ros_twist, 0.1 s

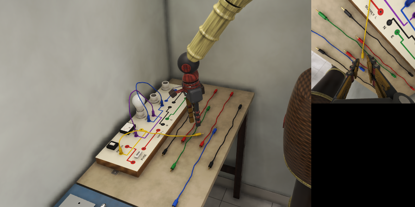R 544 33 89, -6 -7 -100, 71 -71 1, 25. Base. Camera 145 1004 878, 43 -71 -55, -88 -46 -9

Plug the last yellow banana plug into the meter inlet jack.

twist: {linear: {x: 0.001, y: -0.001, z: -0.124}, angular: {x: 0.01, y: 0.01, z: -0.16}}
gripper: {position: 0.025}
cmd_vel: {linear: {x: 0.000, y: 0.000}, angular: {z: 0.00}}
